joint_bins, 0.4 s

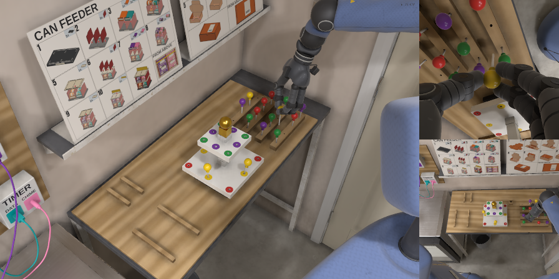R joints 121 45 -123 104 -61 27 -29, 774 -239 168, -1 28 -96, -100 1 1, 12, tips 0 -17 176, 15 17 177, -15 17 177. Torso joints 679. Base. Camera -127 400 1091, 65 -27 -71, -38 -93 1

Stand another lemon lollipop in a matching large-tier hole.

129 113 128 126 135 144 85 0 128 128 128 128 128 128 128 128 128 129 128 128 128
